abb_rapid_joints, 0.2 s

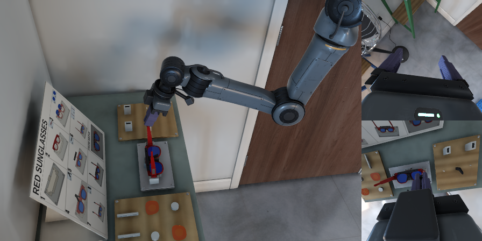R joints 8 5 57 102 0 -90 -13, 338 -651 977, 25 -25 -94, -70 -71 1, 7. L joints 82 33 -105 93 -48 14 -134, 476 45 1015, -10 -51 -85, -97 25 -3, 94. Torso joints 565. Base. Camera 951 -109 1811, -58 -40 -71, -60 80 4
T_ROB_R: MoveAbsJ [8.1,4.5,57.4,101.8,-0.4,-90.0,-13.4], vmax, fine, tool0;
T_ROB_R: g_MoveTo 6.8;
T_ROB_L: MoveAbsJ [82.0,33.1,-104.7,92.8,-47.7,13.6,-134.5], vmax, fine, tool0;
T_ROB_L: g_MoveTo 94.0;
Set_torso [565.1];
Set_base [0.0,0.0,0.0];

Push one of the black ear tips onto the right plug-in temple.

T_ROB_R: MoveAbsJ [7.8,4.2,57.5,100.8,-0.4,-88.9,-13.4], vmax, fine, tool0;
T_ROB_R: g_MoveTo 0.0;
T_ROB_L: MoveAbsJ [82.1,33.2,-104.7,92.9,-47.8,13.6,-134.4], vmax, fine, tool0;
